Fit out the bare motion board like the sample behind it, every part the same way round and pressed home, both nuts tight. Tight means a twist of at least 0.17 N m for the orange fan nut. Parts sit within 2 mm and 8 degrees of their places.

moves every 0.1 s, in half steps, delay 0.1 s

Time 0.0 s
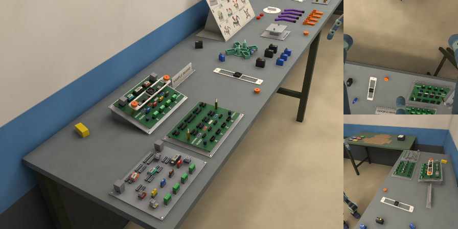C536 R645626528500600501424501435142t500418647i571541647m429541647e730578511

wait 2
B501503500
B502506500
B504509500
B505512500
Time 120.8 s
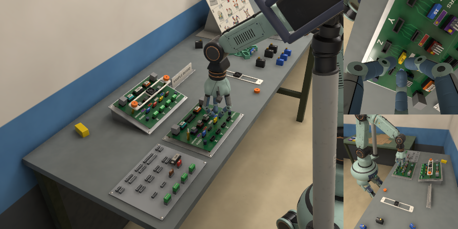C536 R531689519500600500414500551016t500484646i513508646m487509646e595583477

Rt500499500
Rt500510499i491494499m509494499
Rt500511499
hold
hold
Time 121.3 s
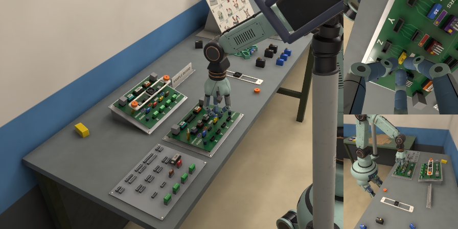C536 R531689519500600500414500551005t500490646i509506646m491505646e595583477

hold
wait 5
R502508499
R502516499
R500518500
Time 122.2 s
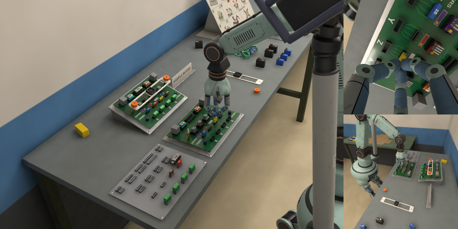C536 R531690519500600500414500551000t500492646i507504646m493504646e595583477

R500520500
R500520500
R500520500
R502526499i497499499m503499499
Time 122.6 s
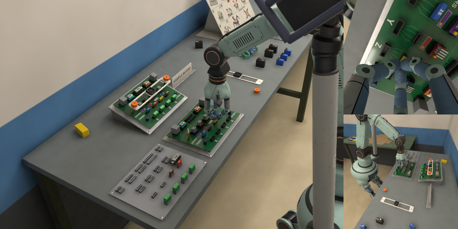C536 R531693519500600500414500551000t500492646i507504646m493504646e593583478

R502532499i495499499m504499499
R502532499i494500500m505500500
R502528499i495501502m505501502
R502514499i494502502m506502502
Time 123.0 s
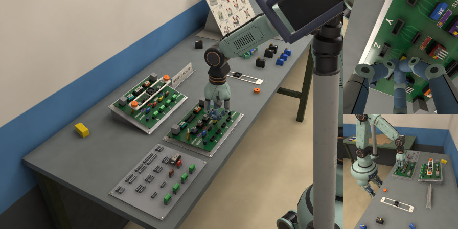C536 R531693519499600501414498551000t500491647i505502644m494502644e593583479

R502500499i493504502m507503502
R502488499i497502500m502502500
R500478500i499501498m501501498
R500474500i499498497
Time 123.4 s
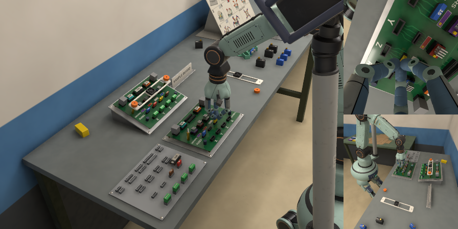C536 R531692519500600500414500551000t500491647i506505648m494505648e594583478

R500478500m501498498
hold
hold
hold
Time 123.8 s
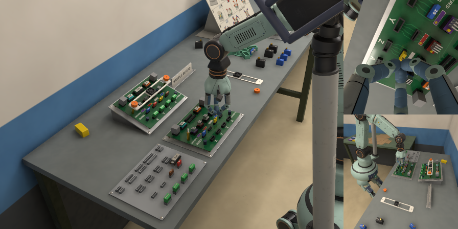C536 R532687519500600500414500551000t500492646i507504647m493504647e596582477

R490490485t500490500i509505500m492505500
R476482465
R460486440
R446494420
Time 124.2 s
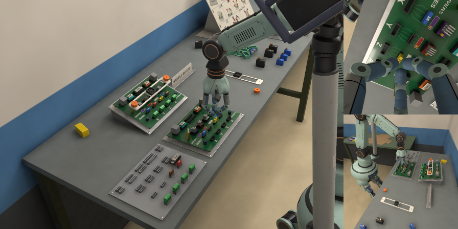C536 R529685515500600500414500551012t500485646i512507646m488507646e596582476

R436498408
R431500399m499500500
R431502396
R431504396497500500500
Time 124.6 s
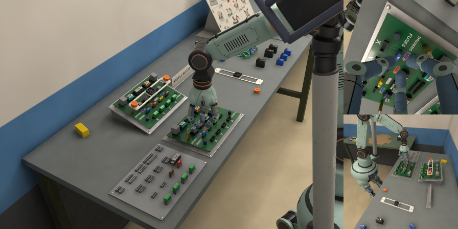C536 R516684496500600501414500551020t500482646i516509647m485509647e591583474

R430508397
R430510397
R433512402
R438514411
